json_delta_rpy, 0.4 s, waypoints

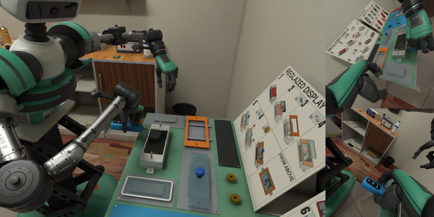R 363 -14 41, -15 0 -99, -6 100 1, 26, tips 15 26 123, 23 68 125, 6 68 124, -8 33 86, -21 39 94. L 481 184 122, 1 -1 -100, -70 71 -1, 42, tips 15 -18 124, 24 -75 125, 6 -76 125, -10 -40 66, -21 -39 60. Base. Camera 595 -656 513, -12 85 -51, 99 15 1

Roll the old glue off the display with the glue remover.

{"right": {"position": {"x": -0.3, "y": 2.0, "z": 0.0}, "rotation": {"roll": 0.0, "pitch": 0.8, "yaw": 0.2}, "grip": 0.12, "thumb": {"thumb_x": 2.1, "thumb_y": 25.3, "thumb_z": -8.8}, "index": {"index_x": -0.7, "index_y": -12.4, "index_z": -3.4}, "middle": {"middle_x": -0.3, "middle_y": -12.5, "middle_z": -4.8}, "ring": {"ring_x": -1.5, "ring_y": 3.8, "ring_z": 6.6}, "little": {"little_x": 1.5, "little_y": -0.2, "little_z": -1.0}}, "left": {"position": {"x": -0.6, "y": 0.3, "z": 0.3}, "rotation": {"roll": 0.2, "pitch": 0.2, "yaw": 0.4}, "grip": 0.45, "thumb": {"thumb_x": 0.0, "thumb_y": -0.1, "thumb_z": -0.3}, "index": {"index_x": 0.7, "index_y": -0.9, "index_z": 0.2}, "middle": {"middle_x": 0.0, "middle_y": -0.1, "middle_z": 0.0}, "ring": {"ring_x": 0.0, "ring_y": 0.1, "ring_z": -0.1}, "little": {"little_x": 0.8, "little_y": 0.7, "little_z": -0.4}}, "base": {"forward": -0.1, "left": 0.4, "turn_left": 0.0}}
